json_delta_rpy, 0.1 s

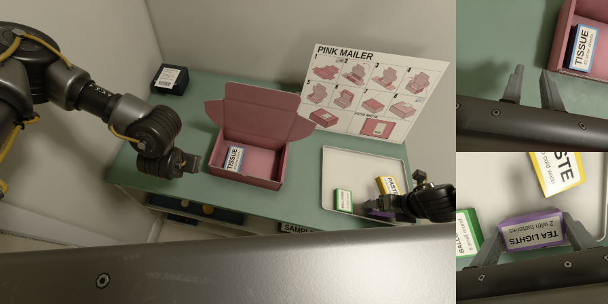R 278 -509 35, 22 -5 -97, -22 -98 0, 81. L 437 96 130, 46 -15 -88, -31 -95 0, 24. Base. Camera 117 -5 730, 49 -3 -87, -6 -100 0

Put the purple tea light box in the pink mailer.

{"right": {"position": {"x": 0.5, "y": 0.2, "z": 10.3}, "grip": 0.73}}
